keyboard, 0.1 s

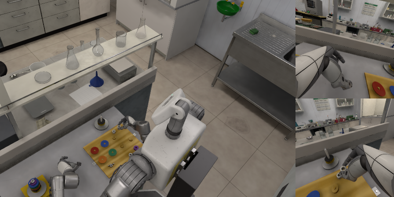R -12 1435 1011, -66 75 -5, -8 0 100, 8, tips 16 33 135, 16 67 136, 7 48 71, -11 45 63. L -282 1425 721, 26 70 66, 93 0 -36, 45, tips 12 -9 134, 16 -93 136, 7 -47 81, -11 -43 72. Camera 1523, 10 74 67, 99 -13 0

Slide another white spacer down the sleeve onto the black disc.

R> a15 r12 w10 x8 L> x1
